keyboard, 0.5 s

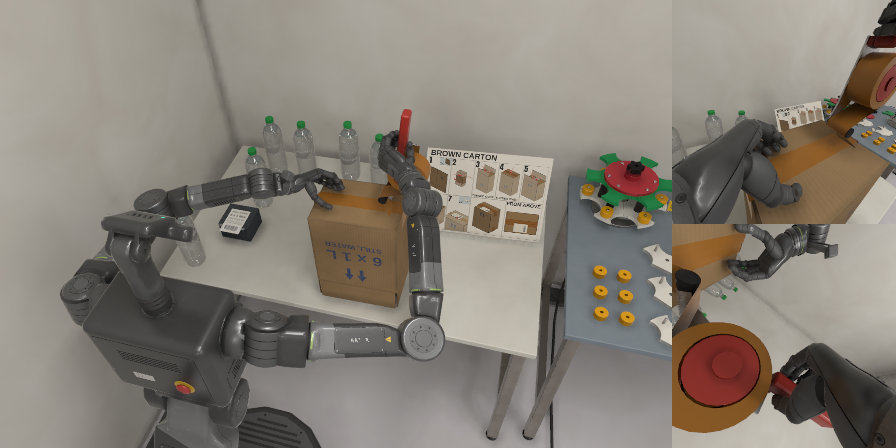R 105 881 1098, 36 -3 93, -93 -6 36, 16, tips 15 29 124, 21 61 125, 4 60 125, -13 60 122, -27 60 109. L -85 1089 1137, 69 69 -21, -46 20 -86, 58, tips 16 -10 124, 21 -83 125, 4 -83 125, -12 -84 122, -28 -86 109. Base. Camera 2228, -5 73 68, 100 7 0

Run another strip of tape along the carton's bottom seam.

R> a54 f6 w16 k5 l18 x15
